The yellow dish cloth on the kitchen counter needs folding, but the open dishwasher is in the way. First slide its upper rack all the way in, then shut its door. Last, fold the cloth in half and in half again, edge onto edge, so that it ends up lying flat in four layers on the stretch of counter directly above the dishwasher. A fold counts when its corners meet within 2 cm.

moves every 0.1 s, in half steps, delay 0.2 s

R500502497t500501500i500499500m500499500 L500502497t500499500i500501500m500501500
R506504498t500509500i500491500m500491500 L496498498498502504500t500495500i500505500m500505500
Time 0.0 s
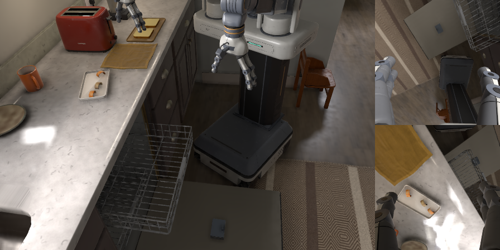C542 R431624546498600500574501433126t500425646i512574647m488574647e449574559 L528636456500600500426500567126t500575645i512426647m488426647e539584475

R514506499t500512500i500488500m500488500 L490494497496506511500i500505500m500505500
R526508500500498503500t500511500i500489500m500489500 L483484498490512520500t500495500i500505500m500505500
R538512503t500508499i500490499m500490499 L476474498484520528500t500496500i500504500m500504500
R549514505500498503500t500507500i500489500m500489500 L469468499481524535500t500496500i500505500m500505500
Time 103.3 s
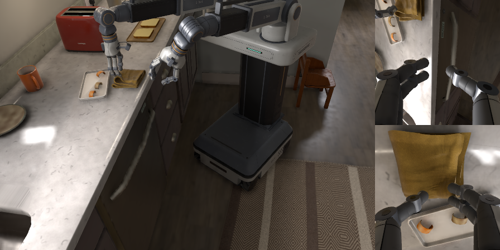C542 R410675536500600498486498401031t500476645i512524646m488525647e430618552 L462656490444582511581557484027t500522645i512479646m488479646e514612499

R500520497
R499512496
R499508493
R496504488m500500499
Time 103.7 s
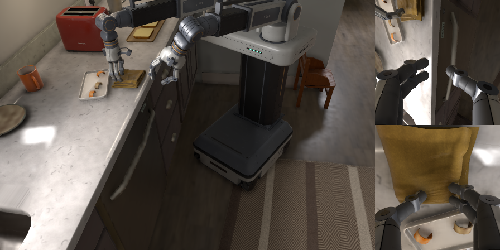C542 R410680536500600498486498401034t500474646i512525647m488526647e429622551 L462656490444582511581557484027t500522645i512479646m488479646e514612499

R492504483
R490504480
R491504482
R495502487
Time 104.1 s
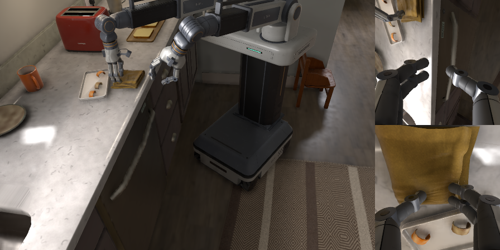C542 R409680534500600498486498401034t500473646i512525647m488525646e428622549 L462656490444582511581557484027t500522645i512479646m488479646e514612499

R498498491
R499486496m500501501
R502472499t500500499
R504456502
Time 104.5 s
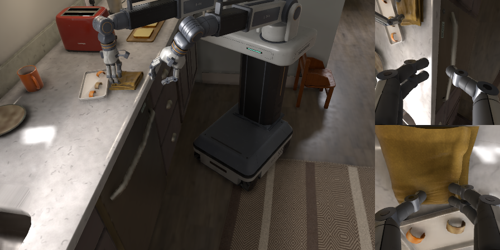C542 R408679532500600498486498401034t500473646i512525647m488525646e427621548 L462656490444582511581557484027t500522645i512479646m488479646e514612499

R512446509498502501500
R526446523496502501500
R542450538496500501500t500500501
R558454551493500501500
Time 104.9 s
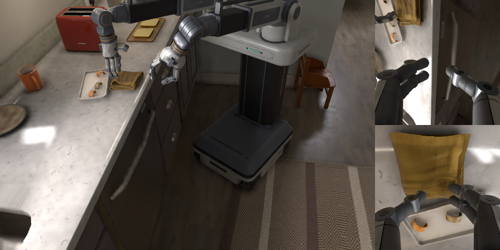C542 R409669534499600497485497401035t500473645i512525647m488526647e430612551 L462656490444582511581557484027t500522645i512479646m488479646e514612499

R570456560490500500500
R573458565490500500500
R572458566491500502500
R565462561491500502500
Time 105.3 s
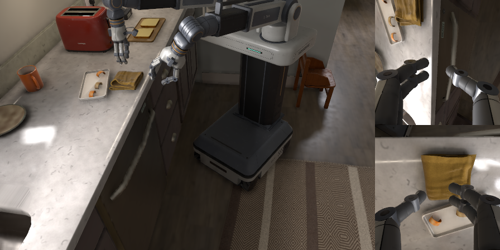C542 R422659546498599490485490402035t500473646i512525647m488526647e445604568 L462656490444582511581557484027t500522645i512479646m488479646e514612499

R559466553493498501500
R543476535494498499500
R526486520
R511494507
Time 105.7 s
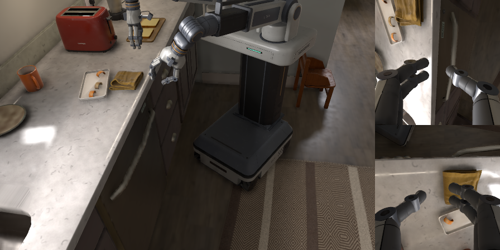C542 R436650559497599483486483402035t500473646i512525647m488526647e458599582 L462656490444582511581557484027t500522645i512479646m488479646e514612499

hold
R500502497
hold
R498504494
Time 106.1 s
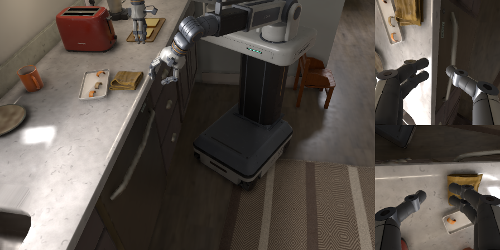C542 R438649561497598483486483403035t500473646i512525647m488526647e459599583 L462656490444582511581557484027t500522645i512479646m488479646e514612499

R485512481503502500500
R469524463504502499500
R450536443509504498500
R437544430512504499500
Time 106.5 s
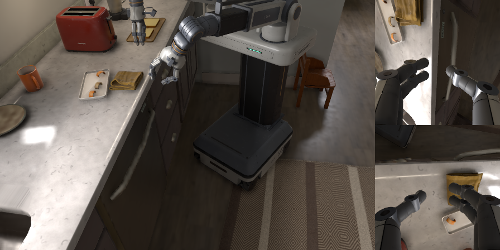C542 R435651558498599484485484402035t500473646i512525647m488526647e456600579 L462656490444582511581557484027t500522645i512479646m488479646e514612499

R433548423513504497500
R434550425512504499500
R440550430510504500500
R449548441510504500500
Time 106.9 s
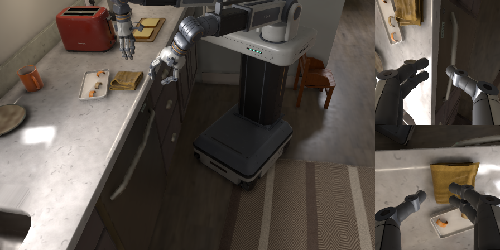C542 R421661543499600494482494402035t500473646i512525647m488526647e441607560 L462656490444582511581557484027t500522645i512479646m488479646e514612499

R465546461
R478544479
R486536488
R487528490
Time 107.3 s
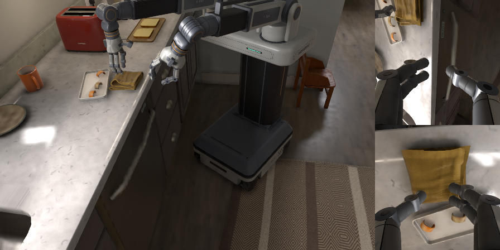C542 R413671534500600498480498402035t500473646i512526647m488526647e432614550 L462656490444582511581557484027t500522645i512479646m488479646e514612499

R485526491
R485524491
R488524491
R492524493
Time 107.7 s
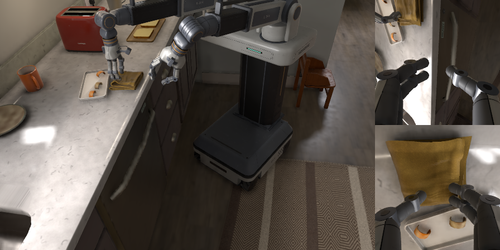C542 R410676533499600498480498402035t500473646i512526647m488526647e429619548 L462656490444582511581557484027t500522645i512479646m488479646e514612499

R496520495
R498514497
R498500497
R498486497
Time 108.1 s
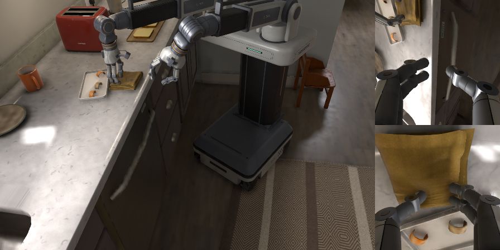C542 R409680532499600498480498402035t500473646i512525647m488526647e428622548 L462656490444582511581557484027t500522645i512479646m488479646e514612499

R498468497
R500454497
R511450507
R526452520497498500500
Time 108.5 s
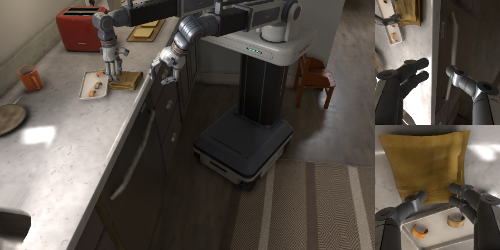C542 R408674532499600498480498402035t500473646i512525647m488526647e428616548 L462656490444582511581557484027t500522645i512479646m488479646e514612499

R549454540496498501500
R567456557493498501500
R575460563491496502500
R576460565491496502500
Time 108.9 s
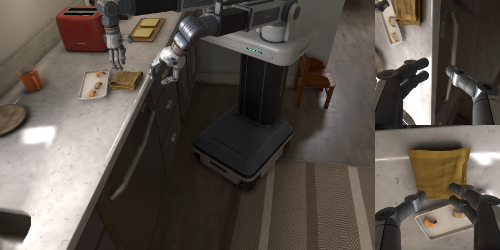C542 R418663541499600494481494402035t500473646i512526647m488526647e438608558 L462656490444582511581557484027t500522645i512479646m488479646e514612499

R576460565493498501500
R576460565493498501500
R573460565493496501500
R571462561493496501500
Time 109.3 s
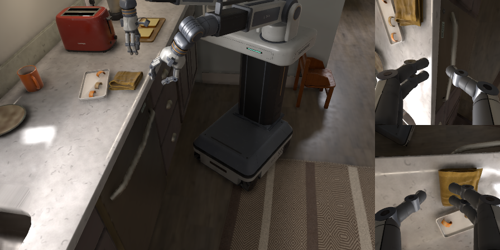C542 R434654555497599487483487402035t500473646i512526647m488526647e455602576 L462656490444582511581557484027t500522645i512479646m488479646e514612499

R557470547494498499500
R539480530
R517492512
hold
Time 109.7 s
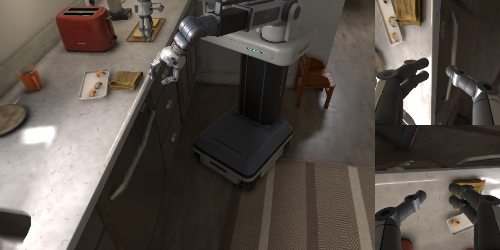C542 R447647567497598482485482403035t500473646i512526647m488526647e467598589 L462656490444582511581557484027t500522645i512479646m488479646e514612499

R499502496500500500500
hold
hold
hold
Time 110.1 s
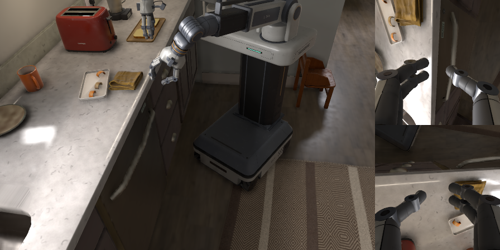C542 R447646567497598482485482403035t500473646i512526647m488526647e468597589 L462656490444582511581557484027t500522645i512479646m488479646e514612499

hold
hold
hold
hold
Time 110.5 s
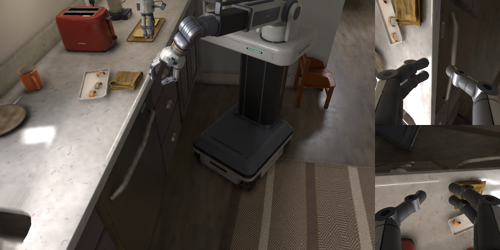C542 R447646567497598482485482403035t500473646i512526647m488526647e468597589 L462656490444582511581557484027t500522645i512479646m488479646e514612499

hold
hold
hold
hold
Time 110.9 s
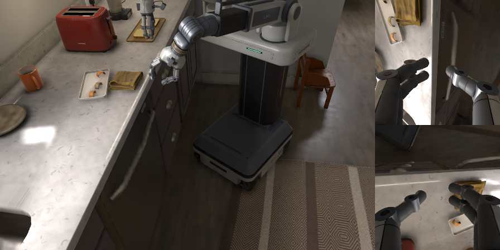C542 R447646567497598482485482403035t500473646i512526647m488526647e468597589 L462656490444582511581557484027t500522645i512479646m488479646e514612499

done
